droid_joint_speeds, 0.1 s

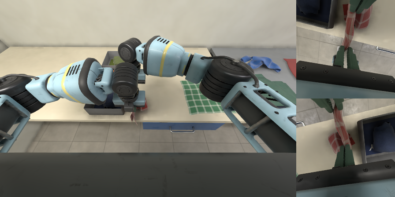R joints 105 -3 -87 62 90 -91 -116, 509 72 930, -13 5 -99, -1 100 5, 2. L joints 97 25 -82 117 71 -100 89, 410 71 931, 13 4 -99, 1 -100 -4, 9. Torso joints 446. Base. Head 0 54. Camera 164 0 1350, 59 0 -81, 0 -100 0

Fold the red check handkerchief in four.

[-0.10, 0.22, -0.01, 0.23, -0.06, 0.11, 0.01, 1.00, -0.04, -0.21, -0.09, -0.18, -0.08, -0.02, 0.06, 0.95, 0.000, 0.000, 0.000, 0.00, 0.00, 0.00]
